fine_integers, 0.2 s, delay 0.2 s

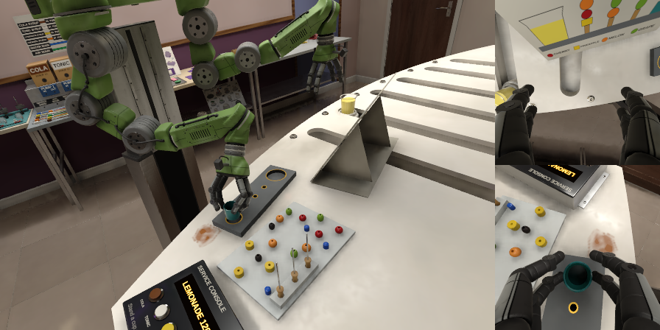R 415 -170 75, 10 -53 -84, -98 -18 0, 37, tips 18 -26 147, 18 26 147, -18 28 147, -18 -28 147. L 448 442 241, 0 0 -100, -28 -96 0, 126, tips 18 74 147, 18 -74 147, -18 -74 147, -18 74 147. Base. Camera 881 -604 595, -55 65 -52, 80 58 -14
41465,-17035,7545,20851,-17320,6197,3672,1843,-2646,14652,1842,2626,14676,-1842,2811,14681,-1842,-2823,14678,44779,44227,24123,-31095,4432,-8,12610,1842,7400,14657,1842,-7408,14653,-1842,-7408,14653,-1842,7408,14653,0,0,0

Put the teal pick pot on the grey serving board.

41353,-16851,6178,20932,-17224,6215,3666,1843,-2668,14657,1842,2611,14704,-1842,1964,14488,-1842,-1871,14478,44739,44207,24145,-31086,4429,-13,12610,1842,7401,14657,1842,-7408,14653,-1842,-7408,14653,-1842,7408,14653,-5,-12,-3
